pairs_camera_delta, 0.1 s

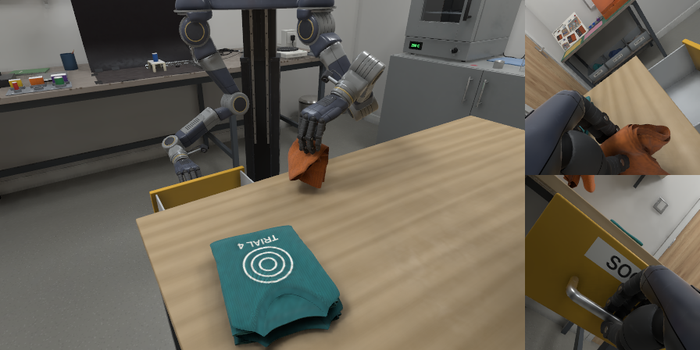R -211 62 1065, 32 94 -9, 36 -21 -91, 0, tips 15 41 123, 21 55 125, 4 56 124, -13 59 122, -28 58 109. L 113 -73 802, -19 91 38, 84 -5 55, 10, tips 16 -29 125, 22 -54 127, 4 -54 127, -13 -49 122, -28 -49 109. Base. Camera 1255, -2 -87 -49

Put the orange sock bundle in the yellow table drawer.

R: position x=-16 y=-18 z=+26 rotation rx=+0.2 ry=-0.2 rz=-0.3 grip=-1 thumb thumb_x=+3 thumb_y=+18 thumb_z=-7 index index_x=-1 index_y=-9 index_z=-4 middle middle_x=+0 middle_y=-3 middle_z=-2 ring ring_x=+1 ring_y=-3 ring_z=-1 little little_x=+1 little_y=-1 little_z=-1 | L: position x=-49 y=-3 z=+5 rotation rx=+0.0 ry=-1.7 rz=-1.0 grip=-10 thumb thumb_x=+2 thumb_y=-28 thumb_z=-9 index index_x=-3 index_y=+16 index_z=-7 middle middle_x=+0 middle_y=+10 middle_z=-4 ring ring_x=+0 ring_y=+2 ring_z=+0 little little_x=+0 little_y=+0 little_z=+0 | base forward=+0 left=+0 turn_left=+0.0
